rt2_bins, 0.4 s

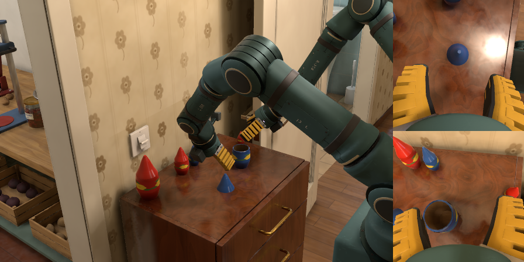R 637 -188 113, 68 28 -67, 35 -94 -3, 76. L 600 42 122, 1 -47 -88, -100 0 -1, 65. Camera -91 970 800, 56 -69 -45, -79 -61 -4

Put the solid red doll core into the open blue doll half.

0 148 80 117 110 170 98 127 128 133 131 123 128 129 67
